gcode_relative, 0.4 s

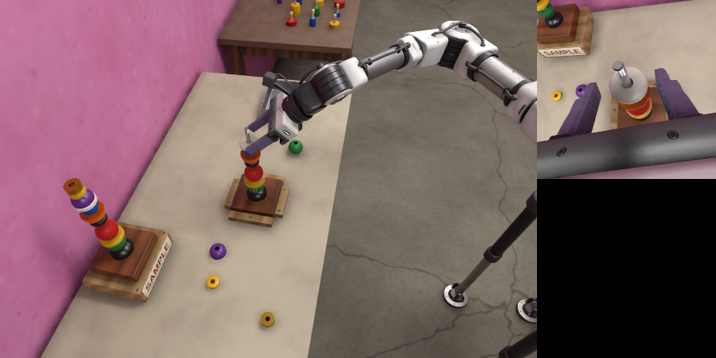R 868 -33 987, 75 12 -65, 16 -99 0, 63. Base. Camera 665 562 1612, 18 -60 -78, -98 -20 -7

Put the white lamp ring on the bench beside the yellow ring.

G91 G1 X7.7 Y0.8 Z-6.7
